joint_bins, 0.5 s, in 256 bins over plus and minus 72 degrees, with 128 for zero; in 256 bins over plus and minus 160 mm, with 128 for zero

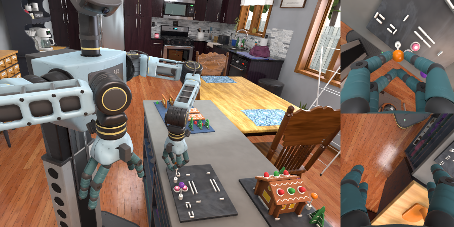R joints -14 101 30 135 -72 93 160, 332 -291 290, 0 0 -100, 36 93 0, 112, tips 19 -66 131, 19 66 131, -19 66 131, -19 -66 131. L joints 88 24 -106 111 -99 78 70, 379 41 109, 2 4 -100, 95 -31 1, 16, tips 19 17 130, 19 -14 130, -19 -5 130, -19 5 130. Torso joints 780. Base. Camera 557 -601 653, -29 86 -43, 93 35 8

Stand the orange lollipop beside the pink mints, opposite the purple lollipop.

128 128 128 128 128 128 128 255 128 128 128 128 128 128 128 128 128 128 128 128 127 128 127 127 126 127 128 2 128 128 128 128 128 128 128 128 128 128 128 128 128 128 128 128
